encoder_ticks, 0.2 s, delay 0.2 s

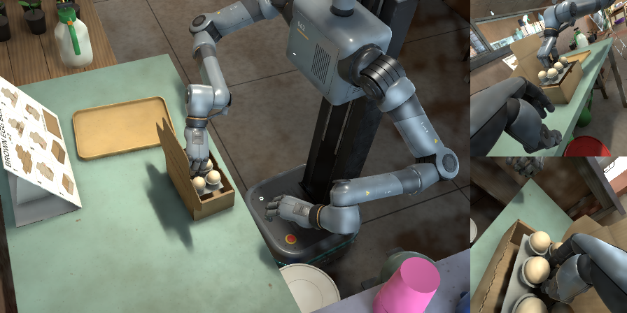R joints 49 38 -62 109 48 -56 5, 545 51 884, 18 -4 -98, 37 93 3, 0, tips 16 36 123, 24 55 124, 6 45 63, -14 43 57. L joints -23 49 20 123 102 -68 -44, 408 315 891, 6 -38 -92, -62 71 -33, 31, tips 17 -23 124, 26 -71 125, 6 -70 124, -15 -71 121. Torso joints 644. Base. Camera 962 914 2080, -35 -54 -76, -87 49 4
2610,2479,1345,3285,2589,1410,2107,0,16,36,123,24,55,124,6,45,63,-14,43,57,1782,2607,2277,3445,3208,1272,1549,31,17,-23,124,26,-71,125,6,-70,124,-15,-71,121,644,0,0,2048

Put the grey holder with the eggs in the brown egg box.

2571,2454,1317,3227,2554,1467,2091,0,20,54,116,23,38,116,6,45,64,-13,42,57,1781,2607,2277,3445,3207,1272,1549,31,17,-24,123,26,-71,125,6,-71,124,-15,-71,121,645,0,0,2048
